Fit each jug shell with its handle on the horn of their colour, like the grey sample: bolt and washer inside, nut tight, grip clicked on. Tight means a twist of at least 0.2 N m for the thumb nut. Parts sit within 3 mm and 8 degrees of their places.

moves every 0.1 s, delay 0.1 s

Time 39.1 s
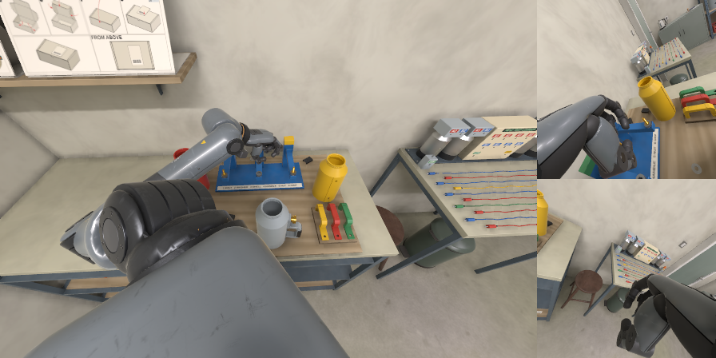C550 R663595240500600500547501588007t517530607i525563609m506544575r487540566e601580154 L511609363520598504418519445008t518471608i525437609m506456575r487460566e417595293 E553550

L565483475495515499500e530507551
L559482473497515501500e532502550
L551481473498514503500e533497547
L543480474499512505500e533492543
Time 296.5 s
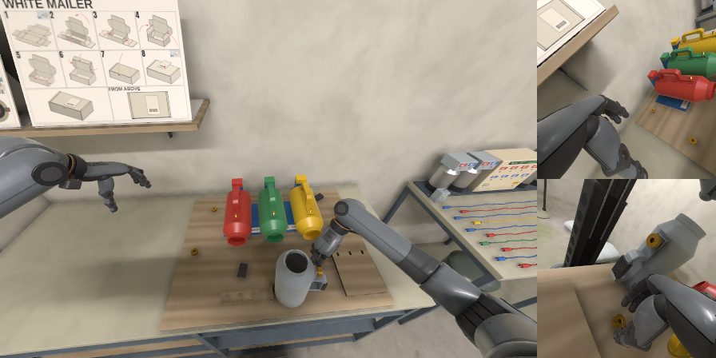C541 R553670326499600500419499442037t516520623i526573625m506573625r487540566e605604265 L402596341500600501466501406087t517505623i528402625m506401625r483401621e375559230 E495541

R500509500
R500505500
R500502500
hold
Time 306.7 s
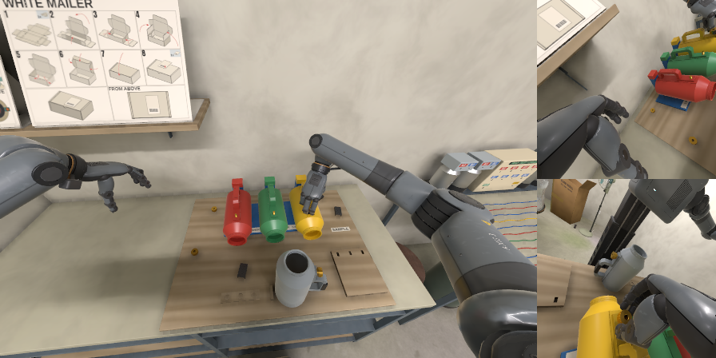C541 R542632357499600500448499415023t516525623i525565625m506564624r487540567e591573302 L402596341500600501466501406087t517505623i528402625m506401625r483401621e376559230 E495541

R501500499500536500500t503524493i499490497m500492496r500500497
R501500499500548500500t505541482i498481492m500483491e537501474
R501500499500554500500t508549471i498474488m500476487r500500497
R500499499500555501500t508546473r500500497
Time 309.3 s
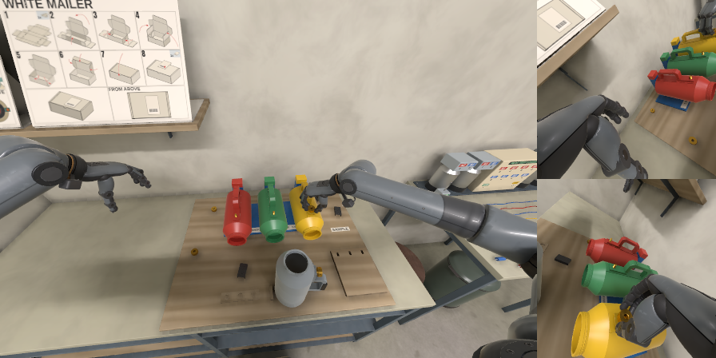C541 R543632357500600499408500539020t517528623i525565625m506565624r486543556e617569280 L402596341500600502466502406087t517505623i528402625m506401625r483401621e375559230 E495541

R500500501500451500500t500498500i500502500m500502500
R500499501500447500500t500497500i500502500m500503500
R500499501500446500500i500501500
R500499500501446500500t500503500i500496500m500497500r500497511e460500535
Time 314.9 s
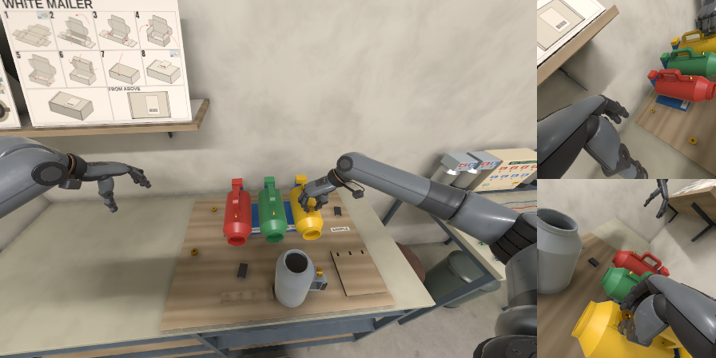C541 R543632357500600499403500525016t515532622i525563624m506565624r487540561e617567281 L402596341500600501466501406087t517505623i528402625m506401625r483401621e375559230 E495541

R500500499500520501500t506523492i499489497m500488496
R500499499500508500500t505519494i499490497m500490497r500501497
R500500500t504517495i499491497m500491497
Rt503512497i499492498m500493498
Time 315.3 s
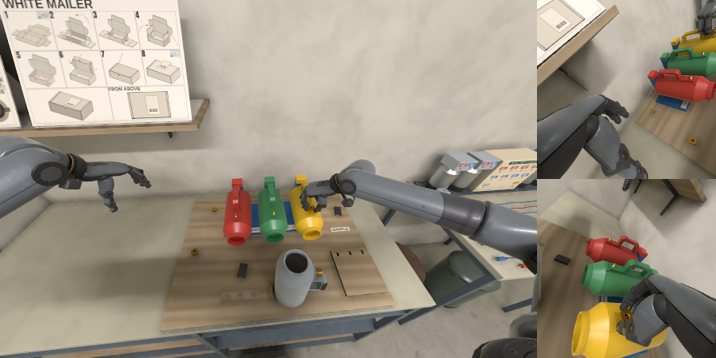C541 R542632357499600499412500548017t517531623i525564624m506565624r487541558e619566278 L402596341500600501466501406087t517505623i528402625m506401625r483401621e375559230 E495541

Rt502510497i499494498m500494498r500501499
R501499500t501507498i500496499m500496499
R502498502501500499500t500502500i500499500m500499500
R502497504502495499500t500499500i500501500m500501500r500499501
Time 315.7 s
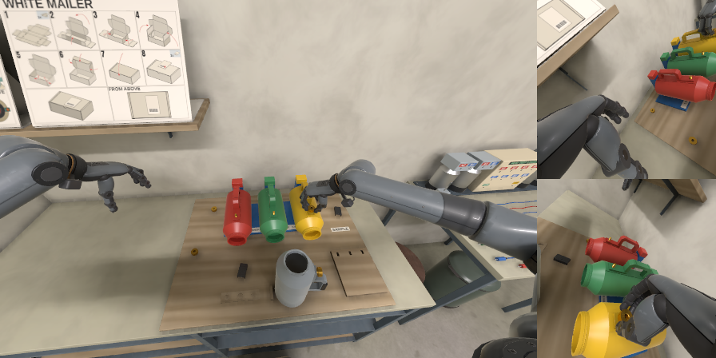C541 R543632357500600499412500548018t517530623i525564624m506565624r487542556e619566278 L402596341500600501466501406087t517505623i528402625m506401625r483401621e375559230 E495541

R503498504501479498500i500501500m500501500
R502499502500463499500t500499500i500502500m500502500
R500499501500453499500t500498500i500502500m500503500
R500500501499448500500t500497500i500502500
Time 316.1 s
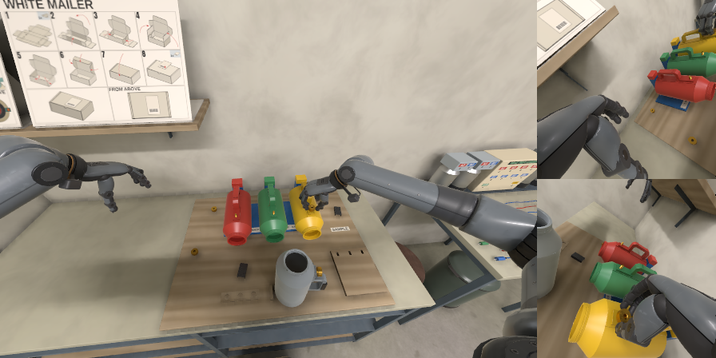C541 R543632359501600501401501513023t517528624i525567625m506567625r487541557e613569286 L402596341500600502466502406087t517505623i528402625m506401625r483401621e375559230 E495541

R500499501499445499500i500501499e463506536
R499499500499445499500t500502500i500499500m500498500r500499507
R499499500499445499500t500505500i500499500m500495500r500499509
R500499500499448499500t500505500i500501500m500495500
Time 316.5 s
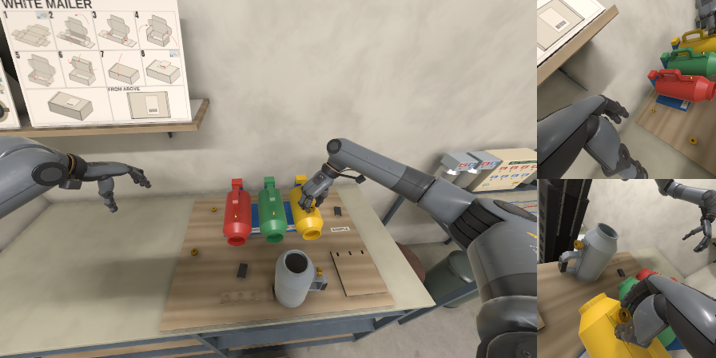C541 R543632358500600502422501438025t517527624i526569625m506568625r487540561e596571299 L402596341500600501466501406087t517505623i528402625m506401625r483401621e375559230 E495541

R501499500499472499500t500503499i500498499m500499499
R501500500500504499500t502516495i499490498m500493497r500500499
R502500499500531500500t504531487i499482495m500486493r500500497e524498486
R502500499500547500500t505534484i498480494m500484492
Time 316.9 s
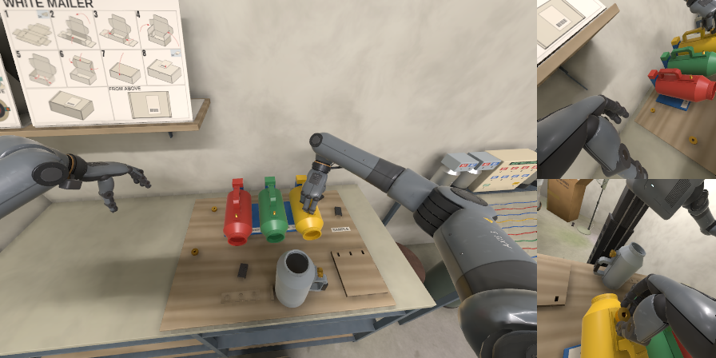C541 R543632358501600501438501422017t517532623i525568625m506563624r487540565e596571300 L402596341500600501466501406087t517505623i528402625m506401625r483401621e376559230 E495541

R501499499501554501500t506536481i498477492m500483492r500500497
R500499499501555501500t507537479i498475491m500482491r500500497
R500499500501554501500t508538479i498473490m500481491e538489464
R500499500501553501500t507533484i498476492m500483492r500500498
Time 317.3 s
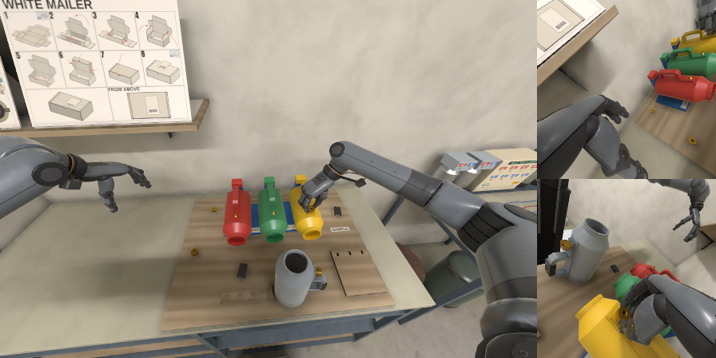C541 R543632359502600501401502488014t515535622i525569625m506562623r487540561e611569287 L402596341500600501466501406087t517505623i528402625m506401625r483401621e375559230 E495541

R499499500501546502500t503515495i499489498m500492497r500500499
R499499500501534502500t500499500i500501500m500501500r500500501
R499499500501512501500m500502500r500500502
R499500500501490500500t500499499i500502499m500502499
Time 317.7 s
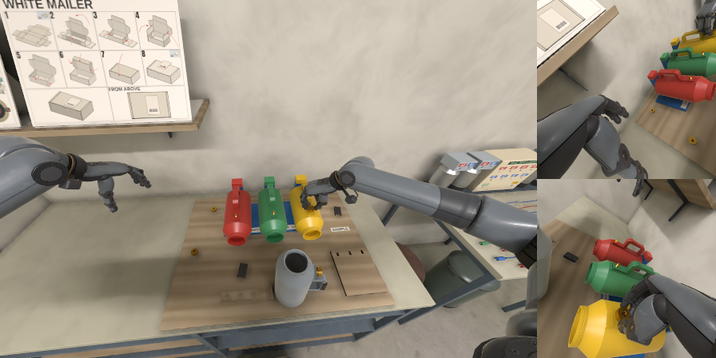C541 R543632359501600501410501544017t515533622i526569625m506563624r487540561e618565280 L402596341500600502466501406087t517505623i528402625m506401625r483401621e375559230 E495541

R500500501500470499500t500499499i500502499m500502499
R500500501499456499500t500499500i500503500m500502500
R499499500499449500500t500499500m500502500
R499499500499446500500e464507536
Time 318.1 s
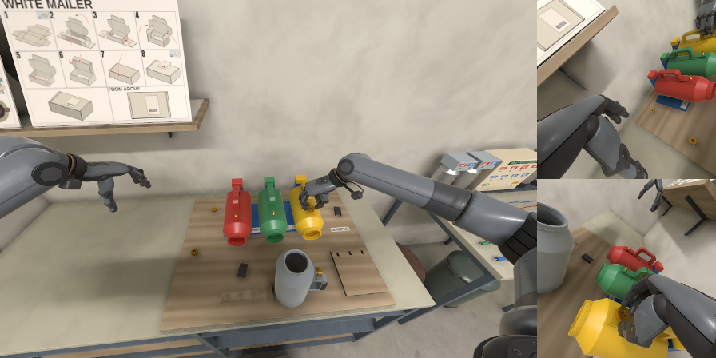C541 R543632359501600501400501497022t515531622i526572624m506566623r487540562e610570288 L402596341500600502466501406087t517505623i528402625m506401625r483401621e375559230 E495541

R500499500499445499500i500498500
R500499500499445498500t501498501i500499500m500503501r500500502
R500500500499452498500t502500502i499494500m500502501r500500505
R501500500499464499500r500500504
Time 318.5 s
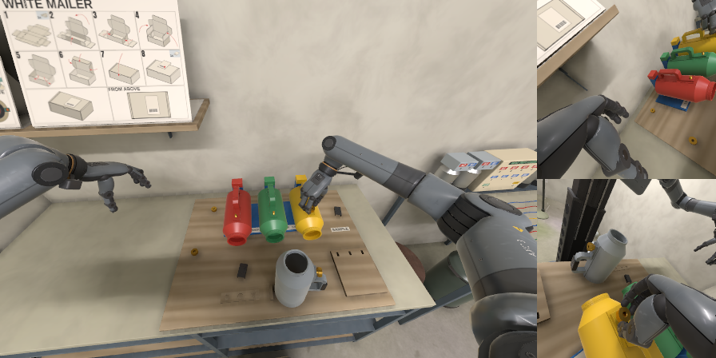C541 R543632359500600501432501426024t515530622i526572625m506568624r487540563e593571301 L402596341500600501466501406087t517505623i528402625m506401625r483401621e375559230 E495541

R501500499500485499500i500495500
R501500499500508499500t502510497i500495499m500495499
R502500500500529500500t503526490i499487496m500487495r500500497e522498487
R502500500501545500500t503524490
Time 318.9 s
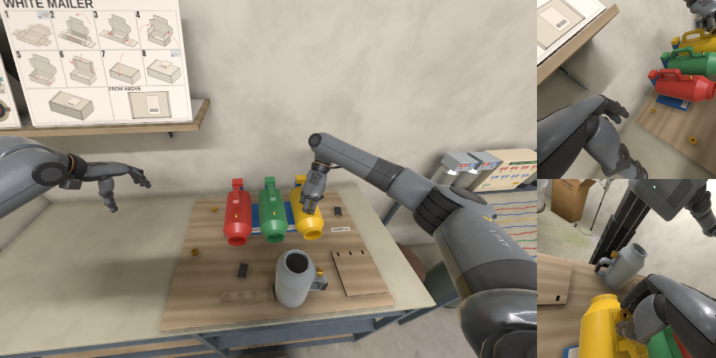C541 R543632359501600501440501420019t517532623i525568625m506567624r487540566e594571301 L402596341500600501466501406087t517505623i528402625m506401625r483401621e375559230 E495541

R501500499501553501500t503523491i499487496r500500497
R500499499501555501500t504526488i499485495m500487495r500500497
R500499500501555501500t505530486i499482494m500484494r500500497e538489465
R500500501501554501500t505533483i498480493m500483493r500500497
